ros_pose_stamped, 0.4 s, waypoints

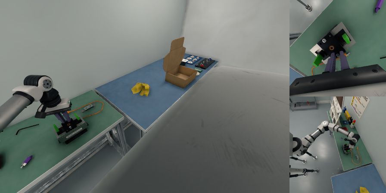R 773 -69 85, 0 0 -100, 48 88 0, 15. Base. Camera 225 -65 539, 50 -59 -64, -76 -65 0
pose: {position: {x: 0.7731, y: -0.0694, z: 0.0852}, orientation: {x: -0.247, y: -0.969, z: 0.000, w: 0.002}}
gripper: {position: 0.0148}
base: {forward: 0.0000, left: 0.0000, turn_left: 0.000}

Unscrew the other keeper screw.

pose: {position: {x: 0.7732, y: -0.0691, z: 0.0852}, orientation: {x: -0.229, y: -0.973, z: -0.001, w: 0.002}}
gripper: {position: 0.0003}
